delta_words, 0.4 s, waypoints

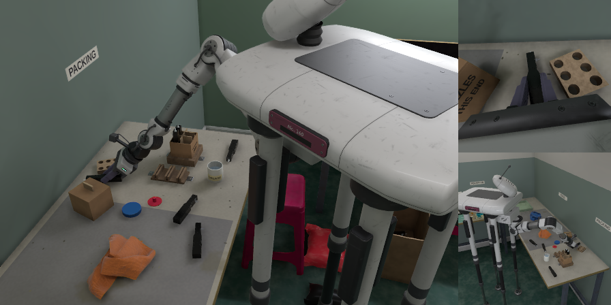R -440 899 1144, -76 64 -4, -6 0 100, 24. Base. Camera 915, -1 57 82, 100 2 0

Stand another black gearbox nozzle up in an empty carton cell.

R right 1 up 16 cw 4 close 24 B500500500
